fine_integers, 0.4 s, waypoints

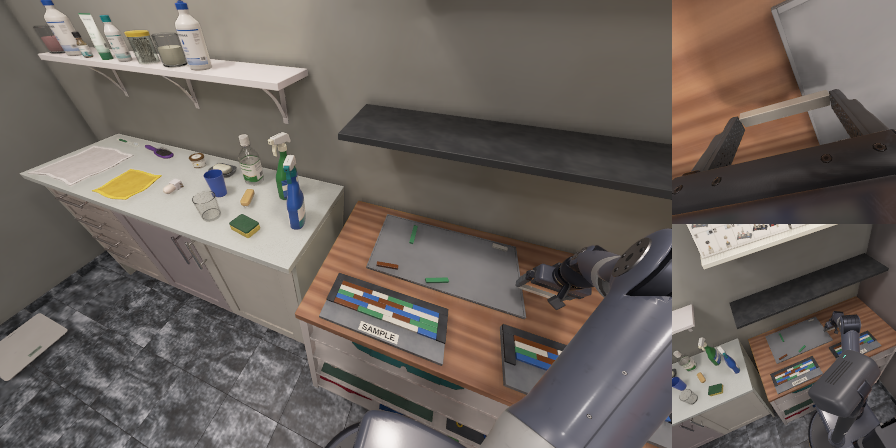R 636 -205 881, 34 -1 -94, 5 100 0, 98. Base. Camera 17 186 1535, 67 29 -69, 40 -92 0
63584,-20461,88145,685,27895,-68,9821,0,0,0

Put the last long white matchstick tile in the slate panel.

50942,-27401,88169,174,27925,45,8843,-4,-5,0
